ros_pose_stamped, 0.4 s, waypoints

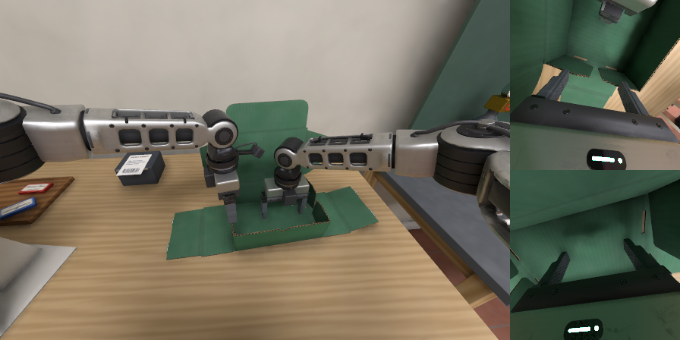R 494 -101 15, 0 0 -100, 12 -99 0, 100. L 464 50 94, 0 -1 -100, -98 -22 0, 90. Base. Camera 120 -4 471, 79 -3 -62, -4 -100 0
right_pose: {position: {x: 0.4941, y: -0.1011, z: 0.0147}, orientation: {x: 0.998, y: 0.061, z: 0.002, w: 0.000}}
right_gripper: {position: 0.0997}
left_pose: {position: {x: 0.4637, y: 0.0496, z: 0.0937}, orientation: {x: 0.781, y: -0.625, z: 0.004, w: 0.004}}
left_gripper: {position: 0.0905}
base: {forward: 0.0000, left: 0.0000, turn_left: 0.000}

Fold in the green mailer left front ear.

right_pose: {position: {x: 0.4943, y: -0.1011, z: -0.0073}, orientation: {x: 0.998, y: 0.065, z: -0.001, w: 0.000}}
left_pose: {position: {x: 0.4637, y: 0.0515, z: 0.0712}, orientation: {x: 0.779, y: -0.627, z: -0.001, w: -0.002}}
left_gripper: {position: 0.0595}
base: {forward: -0.0001, left: 0.0000, turn_left: 0.000}
